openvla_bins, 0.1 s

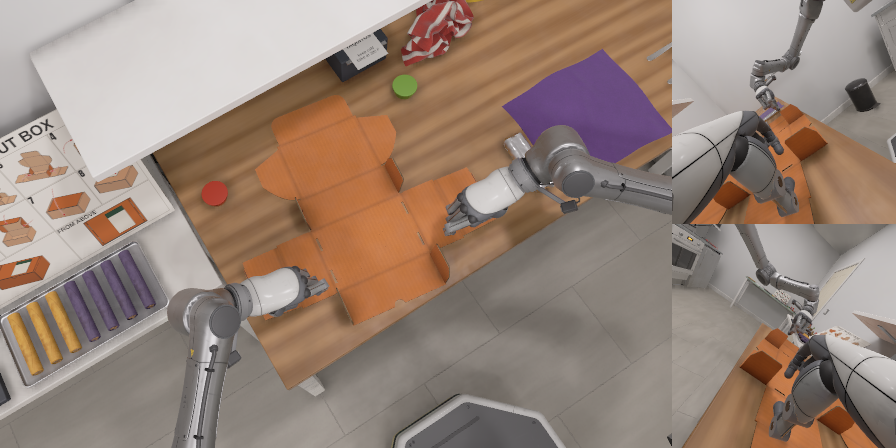R 242 9 1123, -29 44 85, -87 26 -43, 23, tips 15 23 122, 17 78 123, 7 47 80, -11 44 71. L -54 138 1089, 35 17 92, -84 48 23, 22, tips 15 -24 123, 17 -77 124, 7 -47 80, -11 -43 71. Base. Camera 1136, -3 -32 -95

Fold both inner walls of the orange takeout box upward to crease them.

136 116 136 128 128 128 57 128 128 128 128 128 128 128 128 128 128 128 128 113 127 133 128 128 128 55 128 128 128 128 128 128 128 128 128 128 128 128 128 128 128
